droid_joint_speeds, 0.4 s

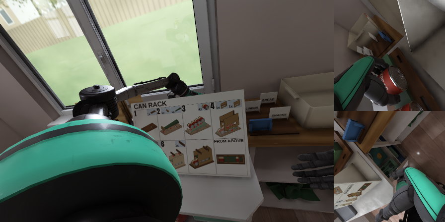R joints 71 -3 -47 59 79 -91 76, 498 165 121, -74 64 -21, 36 12 -92, 96, tips 15 -12 123, 21 106 124, 4 106 125, -13 107 122, -28 104 102. L joints -30 89 30 73 130 -58 -78, 483 567 80, 4 6 -100, -71 70 1, 62, tips 15 -6 125, 21 -83 125, 4 -84 125, -12 -84 122, -27 -81 109. Torso joints 129. Base. Head 63 27. Camera 168 82 520, 26 80 -54, 86 -45 -25

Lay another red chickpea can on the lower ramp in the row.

[0.00, 0.00, 0.00, 0.00, 0.00, 0.00, 0.00, 0.00, 0.000, 0.000, 0.000, 0.000, 0.000, 0.000, 0.000, 0.000, 0.000, 0.000, 0.000, 0.000, 0.000, 0.000, 0.000, 0.00, -0.01, 0.00, 0.01, -0.01, 0.00, 0.01, 0.34, 0.001, 0.064, 0.005, 0.000, -0.037, 0.003, -0.001, -0.019, 0.000, 0.000, -0.010, 0.000, 0.000, -0.006, -0.001, 0.000, 0.000, 0.000, 0.000, 0.00, 0.00]
